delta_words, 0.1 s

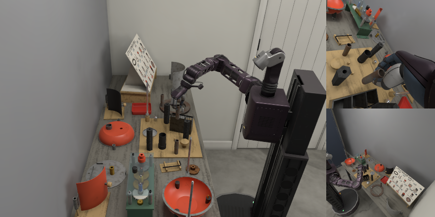R 100 787 1295, 0 100 0, -84 0 -54, 14, tips 13 26 104, 20 54 105, 6 52 105, -9 36 47, -18 35 43. Base. Camera 983, 1 52 85, 100 -3 0

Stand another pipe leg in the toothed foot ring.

R right 8 up 7 away 53 tipaway 0 close 14t501512496i499493498m500495498r500500500l500500500
